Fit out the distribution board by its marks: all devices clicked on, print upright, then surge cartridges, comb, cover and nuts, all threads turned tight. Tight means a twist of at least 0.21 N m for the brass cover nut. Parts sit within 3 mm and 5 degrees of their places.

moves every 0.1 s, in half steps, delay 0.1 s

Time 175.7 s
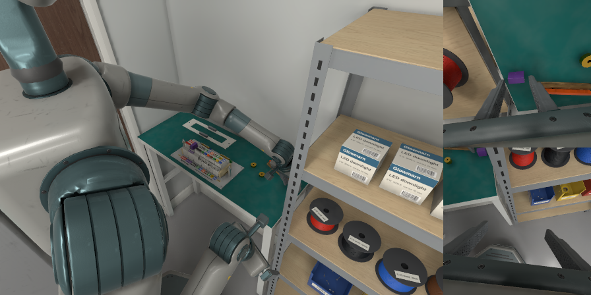C542 R521693340535588533551512415128e448673261 L567718426530594518433507574053e477623450

L498498499500500500470
hold
L498498499
hold
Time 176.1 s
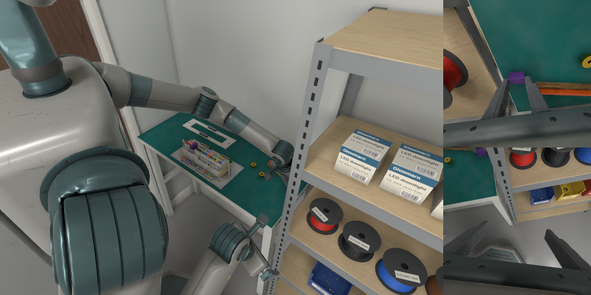C542 R521693340535588533551512415128e448673261 L567718426530594518433507574035e477623450

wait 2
L485490507500506500500
L466480517499512502500
L433460537500526506500
L401442553499538508500
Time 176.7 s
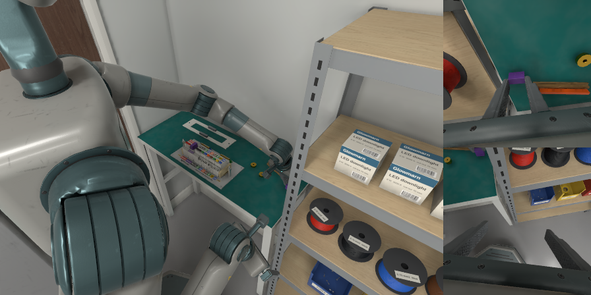C542 R522693340535588533551512415128e448673261 L563716428530594516438507578035e473621455

L374426568498548510500e400428631
L356418577498554510500e381416637
L346414581498558510500e366410630
L343418583497560509500e356406617
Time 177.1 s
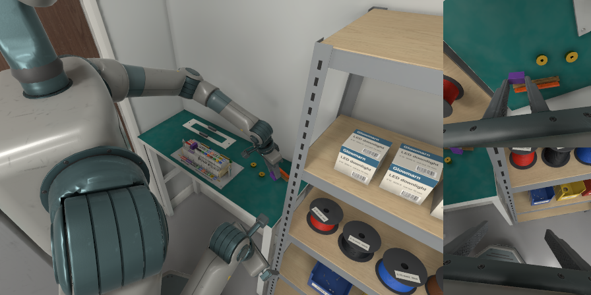C542 R521693340535588533551512415128e449673261 L543704439530595508461504592035e456609476

L341432582497562509500
L343448583495562507500
L342468580496562505500
L343484583497560503500
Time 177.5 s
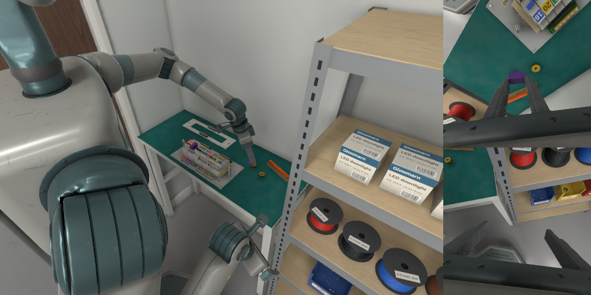C542 R521693340535588533551512415128e449673261 L522696451527596499488504599035e438599488

L343492583496560500500e345444538
L343496583496560499500e347446526
L344496581495562496500e349448516
L347496580496562494500
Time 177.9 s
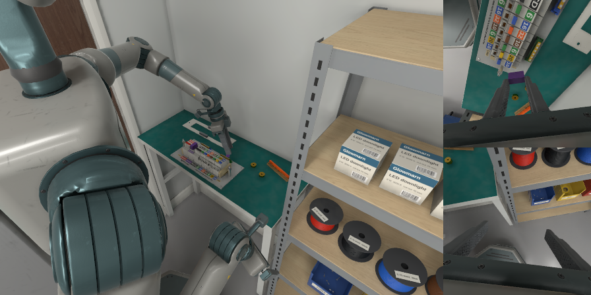C542 R521693340535588533551512415128e449673261 L494695466525596487525507597035e407588496

L346498581496560494500
L351498579496560492500
L365500571496554492500
L383502561496546492500
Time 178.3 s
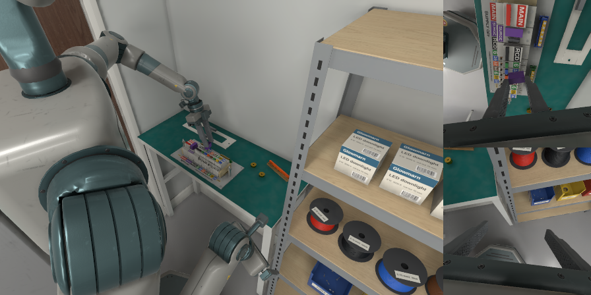C542 R521693340535588533551512415128e449673261 L471695478523595477554508584035e385583495

L418510542498532493500
L450516524500520496500
L477516511
L490510503500506500500
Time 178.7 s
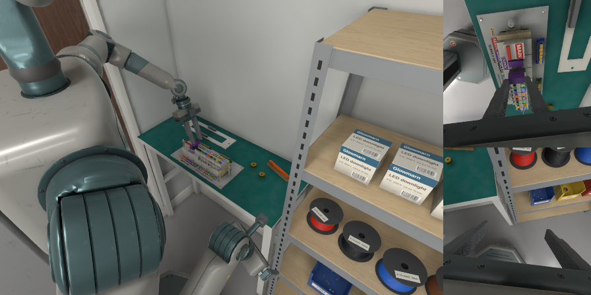C542 R521693340535588533551512415128e449673261 L461697484522594473566506575035e379582493

hold
hold
hold
L499496497
hold
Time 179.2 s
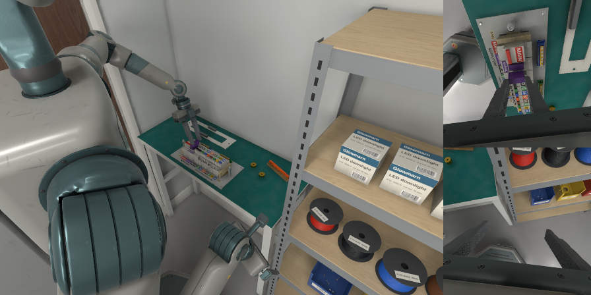C542 R521693340535588533551512415128e449673261 L460697484521594472567507574035e379582493

hold
hold
L501496496
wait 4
L501500496
L501506496
L501516496
L500524496
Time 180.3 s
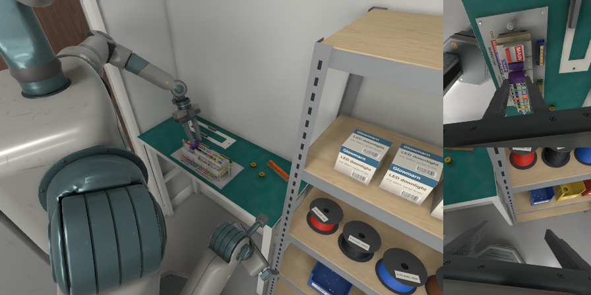C542 R521693340535588533551512415128e449673261 L461698484522594472567507574035e380583494

L499526497
L499526497502500501500
L499522497
L499520497
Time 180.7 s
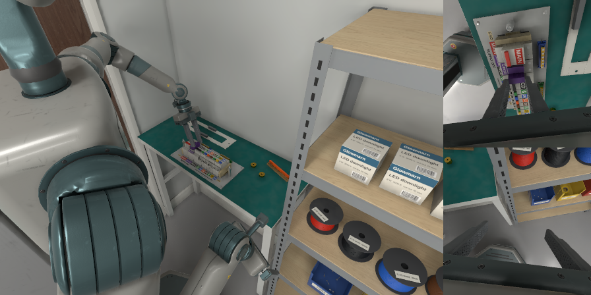C542 R521693340535588533551512415128e449673261 L461702484521594472567507574035e381584494

L499522497
L499530497
L499538497
L500540500
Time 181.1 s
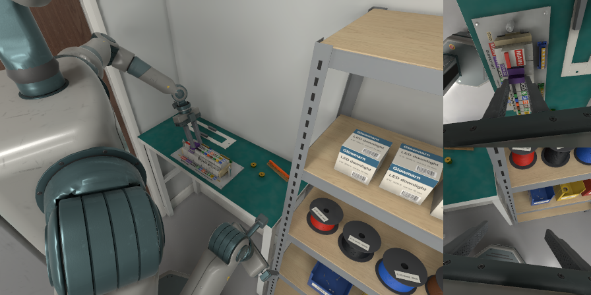C542 R521693340535588533551512415128e449673261 L460703484522594473567506574035e382585494

L501538503
L501536503
L501524503e512502502
L501512503
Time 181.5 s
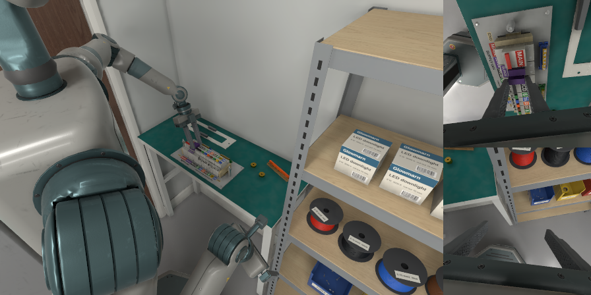C542 R521693339535588533551512415128e449673261 L460704483522594472567506574036e383586494

L501506503
L502502501
hold
L501498498
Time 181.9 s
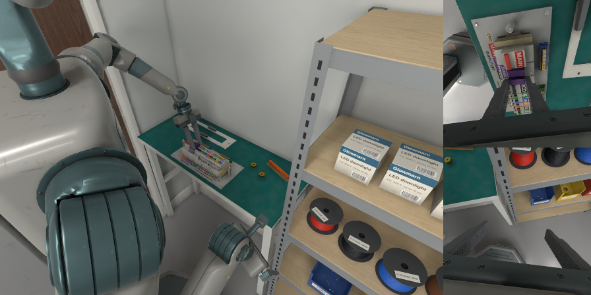C542 R521693340535588533551512415128e449673261 L461705484521594472567507574035e383585494

hold
hold
L501510498
L501522498
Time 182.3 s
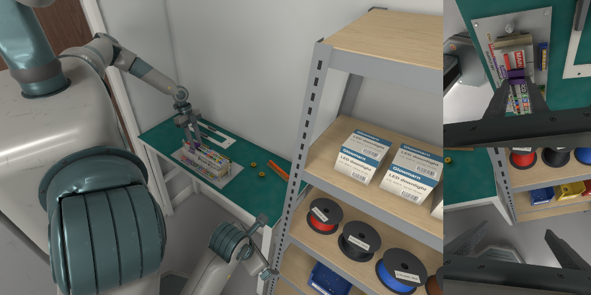C542 R521693340535588533551512415128e449673261 L461705484521594472567507574035e383585494

L501532498
L501538498
L499536497
L498534499
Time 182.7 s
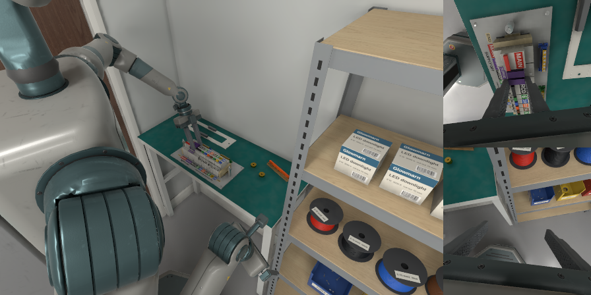C542 R521692340535588533551512415128e449673261 L461706484522594473566506574035e384586494

L498518499
L498504499
L499496497
L499490497
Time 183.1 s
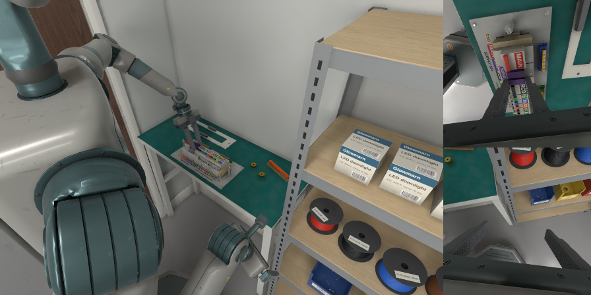C542 R521693340535588533551512415128e449673261 L461706484523594473567505574035e383586494

hold
L499492497
hold
hold
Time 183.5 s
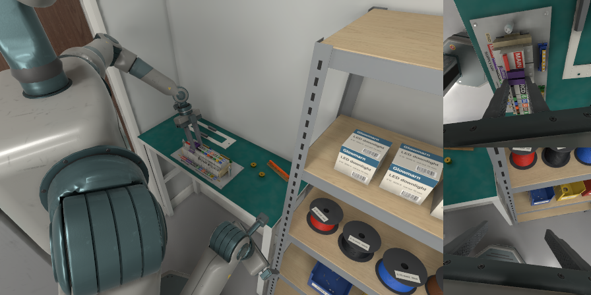C542 R521693340535588533551512415128e449673261 L461705484521594472567507574035e383586494

hold
hold
L499496497500500500510
L499496497500500500506
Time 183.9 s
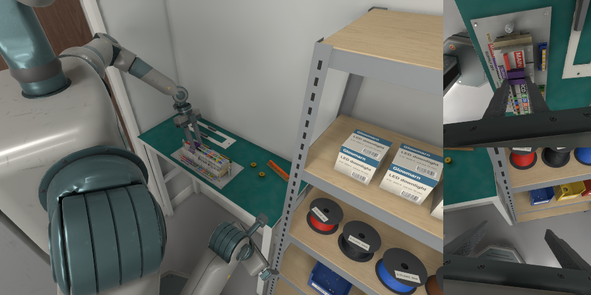C542 R521693340535588533551512415128e449673261 L461705484521594473567507574035e383585494

hold
hold
hold
hold
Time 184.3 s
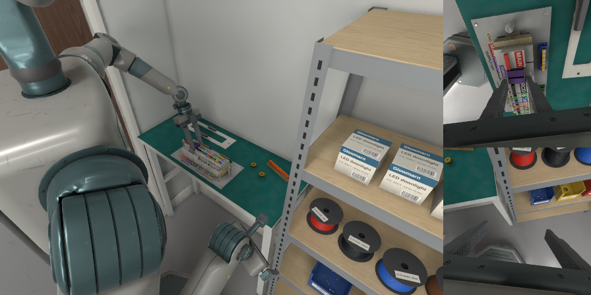C542 R521693340535588533551512415128e449673261 L461704484521594473567507574041e383585494

hold
hold
L499500497
hold
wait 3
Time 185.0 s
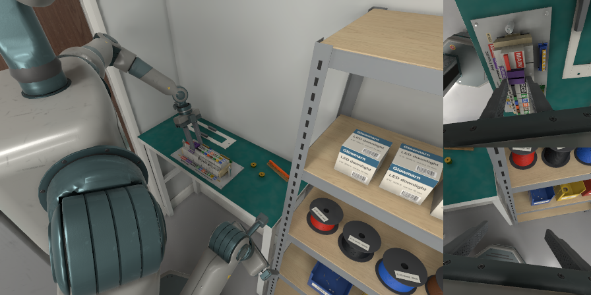C542 R521693340535588533551512415128e449673261 L460705484521594472567507574041e383585494

L499502497506500496500
L501502498510500491500
L499502497510500491500
hold
hold
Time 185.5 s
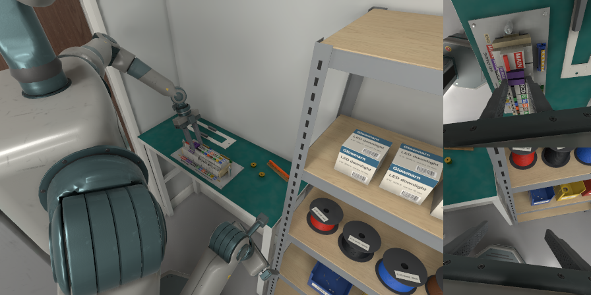C542 R521693340535588533551512415128e449673261 L461705484525594476567501574041e381585494

hold
hold
L499498497500500500482
hold
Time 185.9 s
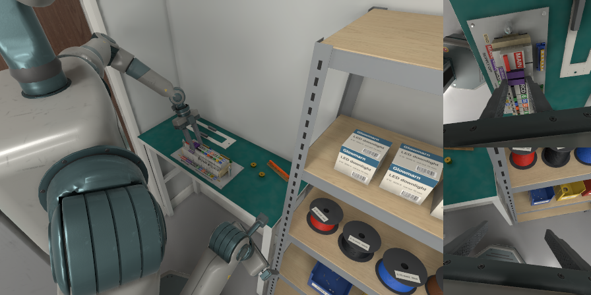C542 R521693340535588533551512415128e449673261 L461705484525594477567500574041e381585494

hold
hold
hold
L499496497
L499494497
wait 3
L500498496
L500504496
